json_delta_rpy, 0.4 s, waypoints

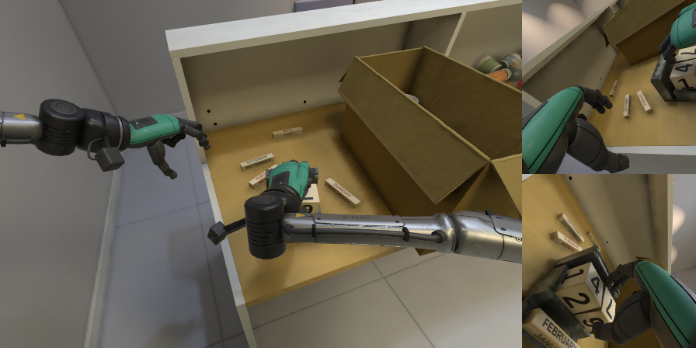R 535 62 88, 47 -37 -81, 87 36 34, 57, tips 15 11 124, 23 83 125, 6 83 125, -10 43 56, -22 41 51. L 530 303 152, 30 -16 -94, -81 48 -34, 76, tips 15 -1 125, 24 -92 126, 6 -92 126, -10 -40 66, -21 -39 59. Base. Head 16 31. Camera 176 24 481, 70 23 -68, 27 -96 -6

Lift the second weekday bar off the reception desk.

{"right": {"position": {"x": -11.2, "y": 13.5, "z": 26.9}, "rotation": {"roll": -0.1, "pitch": 0.0, "yaw": 0.0}, "thumb": {"thumb_x": 0.0, "thumb_y": -0.2, "thumb_z": 0.0}, "index": {"index_x": 0.0, "index_y": 0.6, "index_z": 0.0}, "middle": {"middle_x": 0.0, "middle_y": -0.2, "middle_z": 0.0}, "ring": {"ring_x": 0.0, "ring_y": -2.0, "ring_z": 6.0}, "little": {"little_x": 0.0, "little_y": -2.0, "little_z": 5.0}}, "left": {"position": {"x": -0.1, "y": 0.1, "z": 0.0}, "grip": 0.79, "thumb": {"thumb_x": 0.0, "thumb_y": -0.1, "thumb_z": 0.0}, "index": {"index_x": 0.0, "index_y": -0.1, "index_z": 0.0}, "middle": {"middle_x": 0.0, "middle_y": -0.1, "middle_z": 0.0}, "ring": {"ring_x": -0.1, "ring_y": 0.0, "ring_z": -0.6}, "little": {"little_x": 0.3, "little_y": 0.0, "little_z": 0.0}}, "base": {"forward": 0.1, "left": 0.1, "turn_left": 0.0}}
